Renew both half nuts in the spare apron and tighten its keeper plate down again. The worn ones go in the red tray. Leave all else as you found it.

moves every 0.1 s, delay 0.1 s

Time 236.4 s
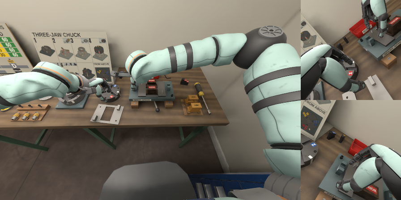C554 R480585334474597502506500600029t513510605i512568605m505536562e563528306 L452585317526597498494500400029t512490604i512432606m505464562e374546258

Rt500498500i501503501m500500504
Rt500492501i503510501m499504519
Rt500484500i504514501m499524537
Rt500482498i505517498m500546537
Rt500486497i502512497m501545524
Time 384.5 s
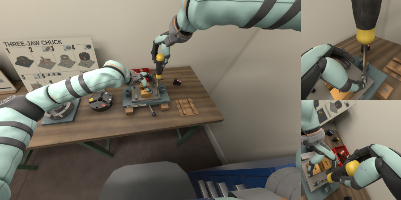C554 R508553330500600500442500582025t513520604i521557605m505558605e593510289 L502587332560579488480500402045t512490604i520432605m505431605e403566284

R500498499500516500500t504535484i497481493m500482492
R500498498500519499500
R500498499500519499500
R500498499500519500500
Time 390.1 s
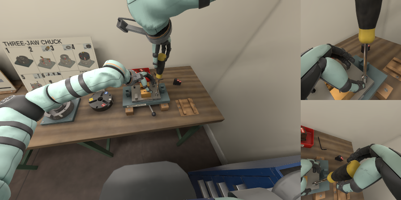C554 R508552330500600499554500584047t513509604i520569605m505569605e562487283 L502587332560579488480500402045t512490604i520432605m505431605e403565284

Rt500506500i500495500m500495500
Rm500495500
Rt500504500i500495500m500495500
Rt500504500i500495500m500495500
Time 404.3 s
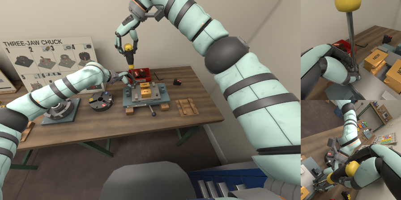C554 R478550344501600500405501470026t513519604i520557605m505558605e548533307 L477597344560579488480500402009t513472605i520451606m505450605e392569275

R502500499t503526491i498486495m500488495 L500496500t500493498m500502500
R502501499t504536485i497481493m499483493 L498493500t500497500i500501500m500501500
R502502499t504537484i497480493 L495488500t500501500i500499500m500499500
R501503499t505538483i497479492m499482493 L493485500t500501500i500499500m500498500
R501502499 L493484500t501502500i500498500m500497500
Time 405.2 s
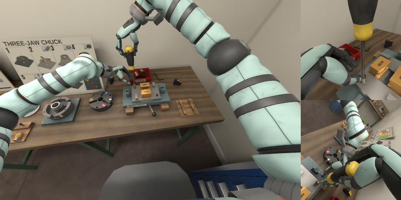C554 R478552344501600500401501486025t513519604i518557605m506557606e553535307 L472589345561579488480500402020t512477605i520445606m505445605e390564274

R502499498500554501500
R501499498500555501500 Lt500504500i500496500
R500499499501554500500
R500499499500554500500
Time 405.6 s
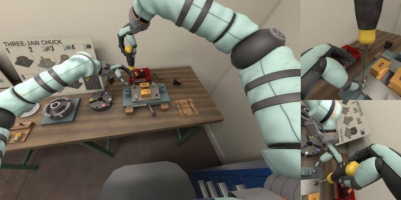C554 R478552344500600500422501562025t513519604i518557605m506557605e563527306 L471587345560579488480500402044t512489605i520432606m505432605e389563274

R500499499500551500500
R501499499501532500500
hold
R502499499500502500500
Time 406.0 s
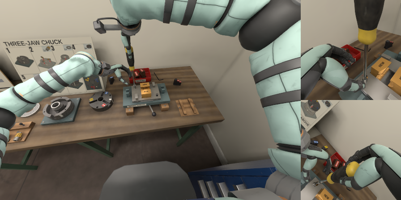C554 R478552344500600500478500598025t511520604i519556605m506557606e556514302 L471587345561579488480500402045t512490605i520431605m505432605e389563275

Rt506537483m498481492
hold
Rt505529489i499484495m499485494
R501499499500497500500t502511498i500495499m502494498
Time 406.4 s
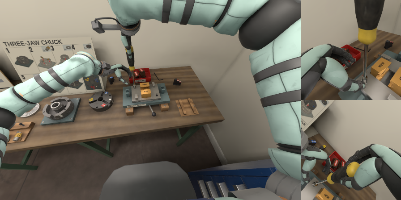C554 R478552344500600500480500598025t510520604i518556605m504558606e555514302 L471587345560579488480500402045t512490605i520431605m505432605e389563274

R502499499500493500500t501499500i500501500m502500500
R502499499500492500500t500499500i499502500m501501500
R502499499500492500500t500499500i499502500m501502500
R501499499500492500500t500499500i500502500m500503500
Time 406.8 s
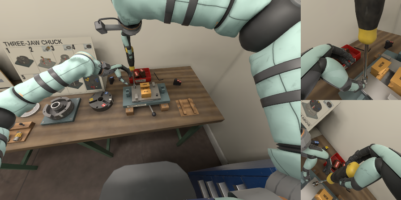C554 R478552344500600500472500596029t510517604i519558605m505559606e557515303 L471587345560579488480500402045t512490605i520431605m505432605e389563275

R501499499500489500500t501495500i500506500m500505500
R501499498499474500500t502490500i501511500m500510500
R501498498499462500500t502492500m500508499
R502498500500473501500t501496500i501505500
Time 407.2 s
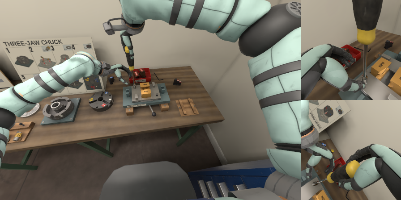C554 R478552344501600500449501586038t511513605i519564606m506564606e561520304 L471587345561579488480500402045t512490605i520431605m505432605e389563275

hold
hold
hold
hold
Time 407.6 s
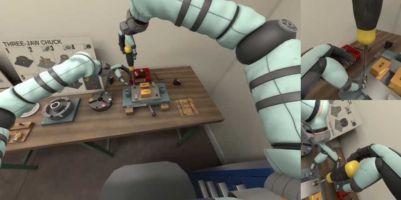C554 R478552344500600500430500572048t512509605i520569606m506569605e563525305 L471587345560579488480500402045t512490605i520431605m505432605e389563274

Rt501501500
hold
R501499499
hold
hold
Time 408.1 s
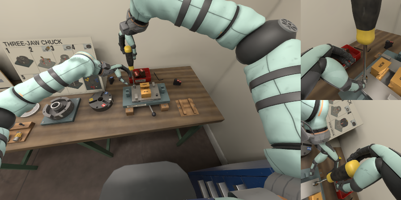C554 R478552344500600500431500572047t513510604i520569606m506569605e563525305 L471587345560579488480500402045t512490605i520431605m505432605e389563274

hold
Rt500505500i500495500m500495500
hold
Rt500505500i500495500m500495500
Rt500504500i500494500m500495500
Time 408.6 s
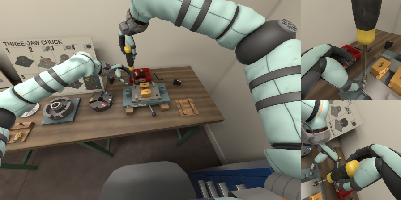C554 R478552344500600500431500572039t513513605i520565606m506565605e563525305 L471587345560579488480500402045t512490605i520431605m505432605e389563274

Rt500504500i500494500m500495500
Rt500504500i500494500m500495500
Rt500504500i500494500m500495500
Rt500499500i500499500m500495500
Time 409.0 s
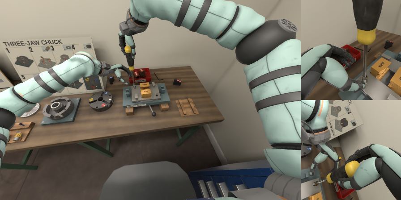C554 R478552344500600500431500572031t513516605i520559606m506560605e563525305 L471587345560579488480500402045t512490605i520431605m505432605e389563274

Rm500495500
Rt500508498i500494498m500497499
Rt502524494i499487497m499493497
Rt502526492i499487496m499492496
Rt502527492i498486496m499490496
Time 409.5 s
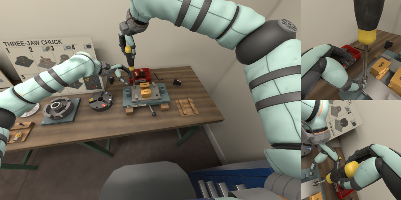C554 R478552344500600500431500572028t513517604i520557605m506557605e563525305 L471587345560579488480500402045t512490605i520431605m505432605e389563274

Rt503528491i497485495m500489495
Ri497484495m500488495
Rt503528490
Rt503529490m500487495
R501498499500504500500t503530489i497483494m500487494
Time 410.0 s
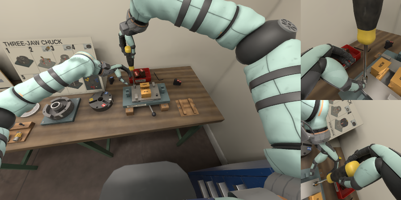C554 R478552344500600500431500572026t513519604i521557605m505557605e563525305 L471587345560579488480500402045t512490605i520431605m505432605e389563274

R500498499500512500500t503531488m500486494
R500498498500518500500i497482494
R501498498501519500500t504532488
R501498499501519500500t506534486i497481493m499484493
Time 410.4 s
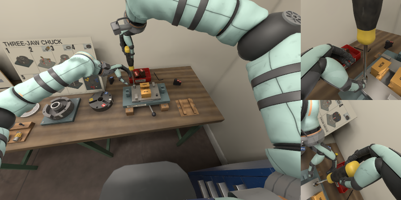C554 R478552344500600500446500584026t510519604i521557605m506557605e562521304 L471587345560579488480500402045t512490605i520431605m505432605e389563274

R501498499500519500500t508536484i496480492m499483492
R501498499500519500500
R501498498500519500500t510536484
R502498498500515500500t512536484m498482492
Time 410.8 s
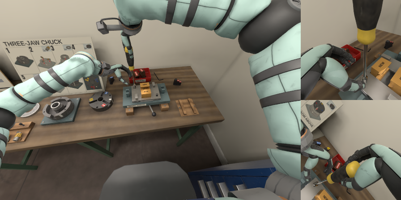C554 R478553344500600500472500596025t507519604i520556605m507558605e558516303 L471587345560579488480500402045t512490605i520431605m505432605e389563274

R502498499500508500500
hold
hold
Rt513537484
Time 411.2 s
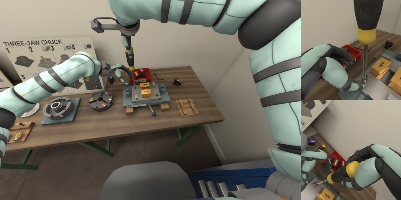C554 R478552344500600500482500598025t508519604i520557605m506558605e555513302 L471587345561579488480500402045t512490605i520431605m505432605e389563274

hold
R501498498500505500500t514537483
R501498498500513500500
R502498499501518500500
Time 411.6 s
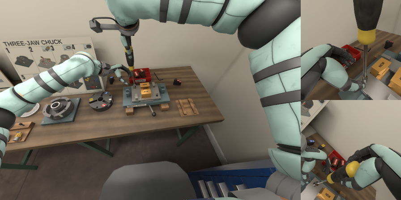C554 R478552344500600500488500599025t509519604i520557605m506557605e554513301 L471587345560579488480500402045t512490605i520431605m505432605e389563274

R501498498501519500500
R501498498500515500500
R502498499500508500500
Rt514537483
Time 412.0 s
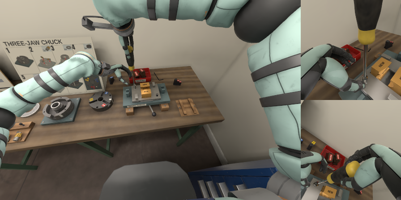C554 R478552344500600500510500599025t509519604i520557605m506558605e548509299 L471587345561579488480500402045t512490605i520431605m505432605e389563274

hold
hold
hold
R501498498500509500500t515537482i498479492
R501498498500518500500
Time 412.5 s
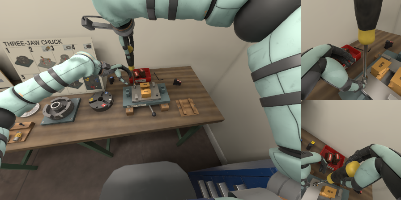C554 R478552344500600500513500599025t509519604i520557605m506557605e548508299 L471587345561579488480500402045t512490605i520431605m505432605e389563274

R501498498500520500500
R501498498500519500500
R501498499501512500500t516537482i494478491m498481491
hold
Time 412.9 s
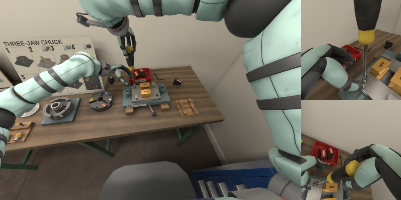C554 R478552344500600500538500592024t511520604i523556605m506558605e540505296 L471587345561579488480500402045t512490605i520431605m505432605e389563274

hold
Rt513536483i497480492
R502498498500502500500
R502498498500507500500
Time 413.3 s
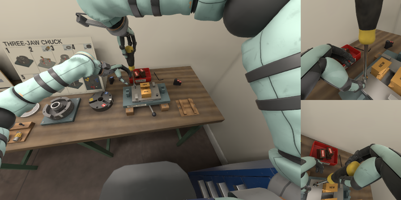C554 R478552344500600500539500592024t513520604i519556605m506558605e540505295 L471587345561579488480500402045t512490605i520431605m505432605e389563274

R502498498500512500500
R502498498500515500500
R502498498500514500500
R502497498500509500500
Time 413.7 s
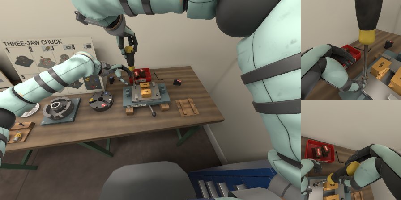C554 R478552344500600500554500584024t514520604i520556605m506558605e535504294 L471587345561579488480500402045t512490605i520431605m505432605e389563274

hold
hold
R503498497500495500500t510528490i498485495m499485494
R502498497500488500500t504510498i499495499m499495499
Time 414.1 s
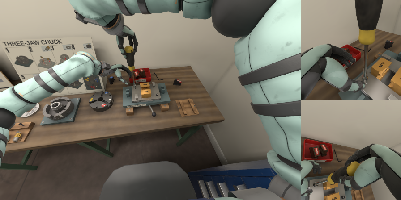C554 R478552344500600500556500583024t513520604i520555605m506558605e533504293 L472587345561579488480500402045t512490605i520431605m505432605e389563274

R502498497500486500500t500499500i500501500m500501500
R502498498500488500500t499499500
R502498499500490500500t499499500i499501500m500502500
R501498499500493500500t499499500i499502500m500502500
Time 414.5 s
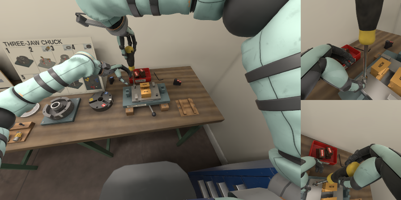C554 R478552344500600500538500592028t514517604i520557605m506559605e539505295 L471587345560579488480500402045t512490605i520431605m505432605e389563274

R501498499500506500500t500495500i500506500m500506500
R501498499500518500500t500489500i500512500m500511500
R501498498500514500500t500492500i500510500m500509500
Rt500496500i500506500m500504500
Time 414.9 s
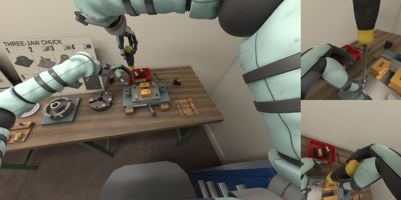C554 R478552344500600500549500587043t513511605i520566605m506567605e536505294 L471587345560579488480500402045t512490605i520431605m505432605e389563274

R502499499
hold
hold
hold
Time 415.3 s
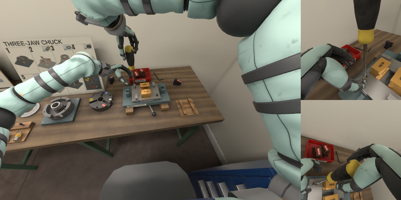C554 R478552344500600500550500586047t513509605i520569605m506569605e535504294 L471587345560579488480500402045t512490605i520431605m505432605e389563275

hold
hold
hold
hold
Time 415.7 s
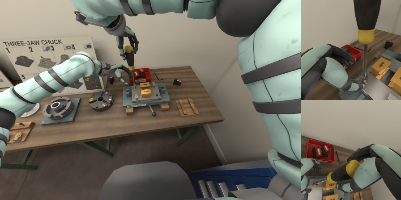C554 R478552344500600500550500586047t513509605i520569605m506569605e535504294 L471587345561579488480500402045t512490605i520431605m505432605e389563275

Rt500505500i500497500m500496500
Rt500506500i500495500m500495500
Rt500506500m500495500
Rt499505500i500495500m500495500
Rt499504500i500495500m500495500
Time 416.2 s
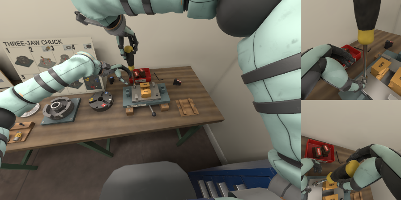C554 R478552344500600500550500586038t513514605i520565605m506565605e535504294 L471587345561579488480500402045t512490605i520431605m505432605e389563275

Rt500504500i500495500m500495500
Rt500504500i500495500m500495500
Rt500504500i500495500m500495500
Rt500502500i500499500m500499500
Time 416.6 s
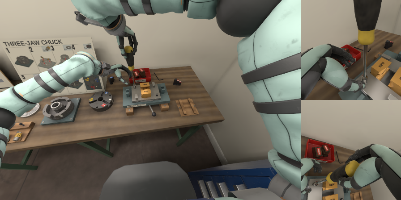C554 R478552344500600500550500586029t513517605i520559606m506559606e535504294 L471587345561579488480500402045t512490605i520431605m505432605e389563275

Rt501510498i500496499m500496498
Rt502519495i499493498m499493497
Rt502523493i499490497m499490496
R501497499 L501497499
R501493499t502522493i499488497m500488496 L498494499
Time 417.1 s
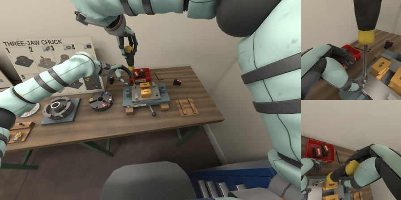C554 R478552344500600500550500586026t513520604i520558605m505558605e535504294 L471587345561579488480500402045t512490605i520431605m505432605e389563274

R502489498 L495491500
R502486498 L491485501
R501483499t501522493i498489497 L487480501
R501478499 L486479501
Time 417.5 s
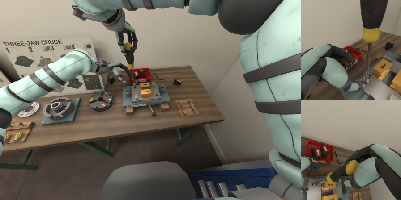C554 R478549344500600500550500586026t513520604i521558605m506558605e535503293 L469583346561579488480500402045t512490605i520431605m505432605e388561274

R501478498 L488482502
R502486498 L495489500
L500496499
hold
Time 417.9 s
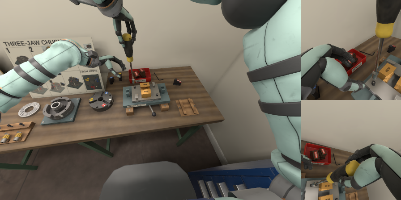C554 R478541344500600500550500586026t513520604i520558605m506558605e534501291 L464577347561579488480500402045t512490605i520431605m505432605e386557273

hold
R508498497500502500500 L499498496501501502500
R517498494500504500500 L497497492502503504500
R529497490500507500500 L496495487504506507500
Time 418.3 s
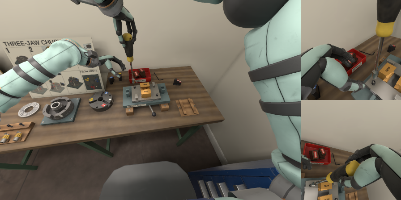C554 R479541344500600500551500586026t513520604i520558605m506558605e535500291 L463577346560579488480500402045t512490605i520431605m505432605e386557272

R538497488500509500500 L494495484505508510500
R545497486500511500500 L493495481506510512500
R549497485500512500500 L492494479506511513500
R550497485500512500500e537489492 L491494479506511514500
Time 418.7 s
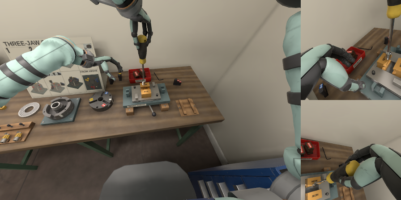C554 R494541339500600500562500578026t513520604i520558605m506558605e548493289 L460576340546588488468504405045t512490605i520431605m505432605e383553270

R550497485499512500500 L490494479506511514500
R550498485499512500500 L490494479506511513500
R550498485499513499500e530487481 L491494479506511513500
R550500487499513499500e527490482 L491495478506511513500
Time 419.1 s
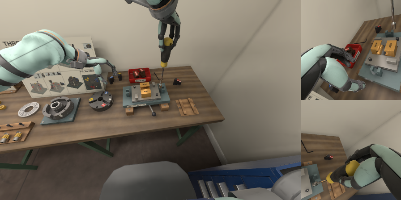C554 R516541333499600501575500566026t513520604i520558605m506558605e565488284 L454574331525596491452505413045t512490605i520431605m505432605e379548265

R550504490498513499500 L491495479506511513500
R548512496493512497500 L493496483505509511500
R545519502489511495500 L495497486503507509500
R543523505487511494500 L496497491502505506500
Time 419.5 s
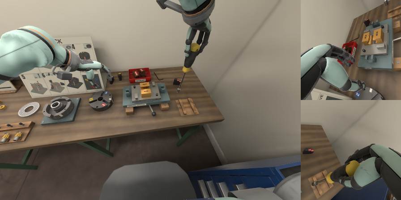C554 R537544329501600496586501551026t513520604i520558605m506558605e577486278 L449572323506600498438502422045t512490605i520431605m505432605e375544261

R543524506487511494500 L497498495501503503500
R543524506487511494500e508517514
R542524505488511495500 L501498498
R540524505489511495500
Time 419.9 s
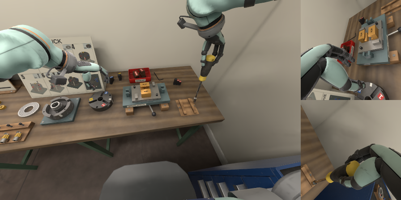C554 R556555331507597475594503535026t513520604i520558605m506558605e582491282 L448572320500600500434500425045t512490605i520431605m505432605e375542259

R536522504490510495500
R525518503492506496500
R514514502495504498500
R508512500
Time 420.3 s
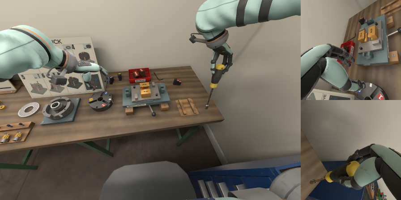C554 R571565333508591459598501521026t513520604i520558605m506558605e583498287 L448572320500600500434500425045t512490605i520431605m505432605e374542259

R504511499
R502510498
R501510499
R500510499
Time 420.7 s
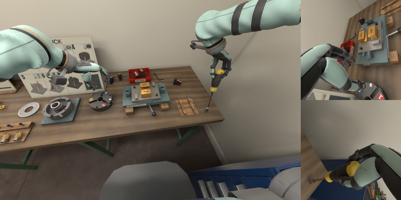C554 R574571333508590457598500519026t513520604i520558605m506558606e584501289 L448572320500600500434500425045t512490605i520431605m505432605e375542259

R500509499
R500505499
hold
hold
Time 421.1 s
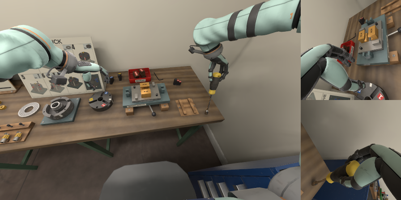C554 R574575334508590457598500519026t513520604i520558605m506558605e584503290 L448572320500600500434500425045t512490605i520431605m505432605e375542259

Rt502519494i498490497m499490496
R500500500t502515496i498492498m500492497e500505503
R499503506503500500500t501512497i499493498m500493497e500508505
R498507513506500501500t501511498i499495499m500494498
R496511519509500502500t501509498m500495499
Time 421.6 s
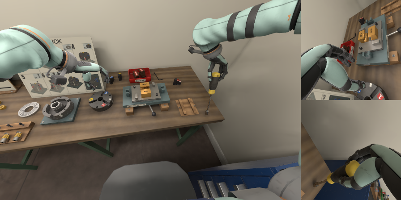C554 R573576335508591459598500519026t513519604i520558605m506558605e584505291 L448572320500600500434500425045t512490605i520431605m505432605e375542259

R495515523511500502500i499496499m500496499
R496519524511499502500t500508498
R496521524511499502500t500507499m500497500
R496522522511500502500i500497499
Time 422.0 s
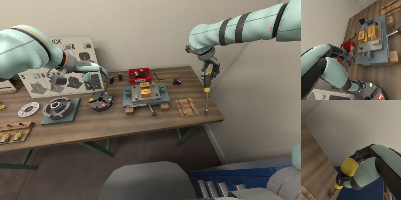C554 R571583346506596472598500519027t513518604i520558605m506558605e583510295 L448572320500600500434500425045t512490605i520431605m505432605e375542259

R496524519511500502500
R496526517510500502500t500507499
R497528515509500502500
R497530513508500502500m500497499
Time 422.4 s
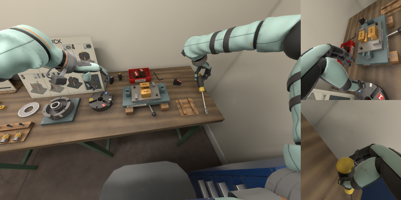C554 R570595355503599486598500519028t513518605i520559605m506558605e581518299 L448572320500600500434500425045t512490605i520431605m505432605e375542259

R498530511507500502500
R498530509506499501500
R499528506505499501500
R499522503504500501500
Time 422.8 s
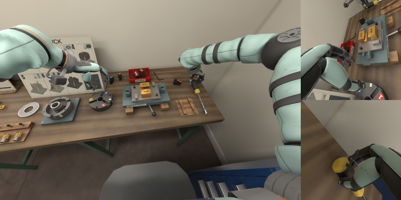C554 R568609361501600495598500519028t513518605i520559605m506558605e579528303 L448572320500600500434500425045t512490605i520431605m505432605e375542259

R500514501503500501500
R500506500502500500500t500506499i500497500m500498500
hold
hold
